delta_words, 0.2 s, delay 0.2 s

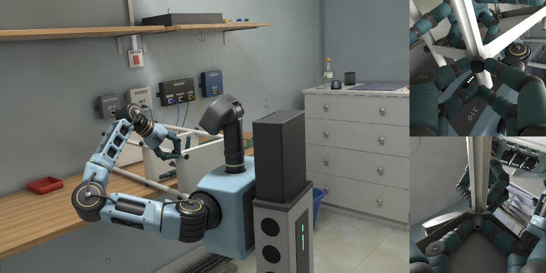R -127 389 1346, -20 -72 -66, -58 64 -51, 112, tips 18 -92 115, 19 92 115, -19 11 131, -19 -13 132. L -131 357 1292, 57 72 39, 69 -68 25, 11, tips 19 14 130, 19 -14 131, -19 -6 128, -19 5 128. Base. Camera 1346, -2 23 97, 100 8 0

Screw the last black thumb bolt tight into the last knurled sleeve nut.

R right 0 tipaway 0t500500500i500500500m500489496r500511496 L left 16 down 9 away 4 tipaway 33 cw 44 tipleft 29 close 11t500485494i500523489m500512493r500487493 B500500500
